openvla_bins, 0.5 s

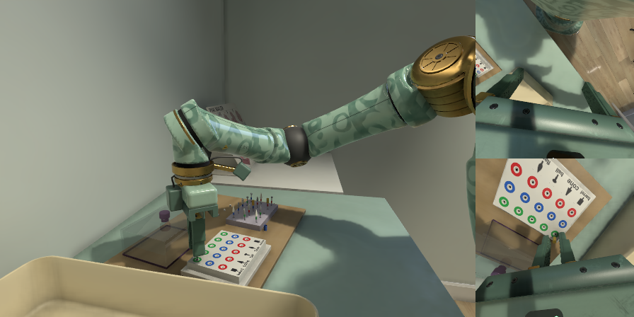R -73 154 513, 1 97 23, 40 21 -89, 17. L 273 -30 187, 1 97 24, 40 22 -89, 110. Base. Camera 335, 0 -97 -24

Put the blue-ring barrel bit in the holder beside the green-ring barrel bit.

135 104 136 128 128 128 40 128 128 128 128 128 128 255 128 128 128
